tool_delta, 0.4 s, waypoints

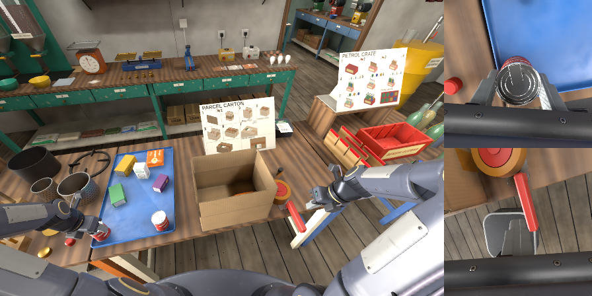R 326 621 319, -26 95 17, 97 26 0, 0. L -481 710 270, 2 98 19, 100 -1 -5, 54. Base. Head 0 45. Camera 1594, 0 71 71, 100 0 0

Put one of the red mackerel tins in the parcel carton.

R500500500500500500500 L522520443500500501495 B500500500
